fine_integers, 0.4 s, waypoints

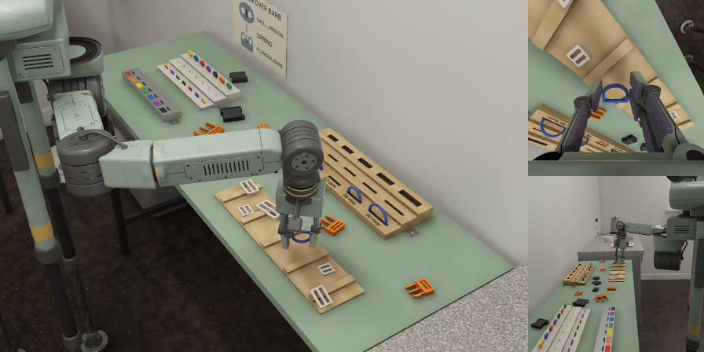R 611 -413 62, 8 17 -98, -90 43 0, 39. Base. Camera 306 -1285 901, 21 77 -60, 97 -26 0
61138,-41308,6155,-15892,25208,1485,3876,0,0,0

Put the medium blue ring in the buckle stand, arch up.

62676,-38894,6726,-21731,22338,404,3292,-21,-12,1
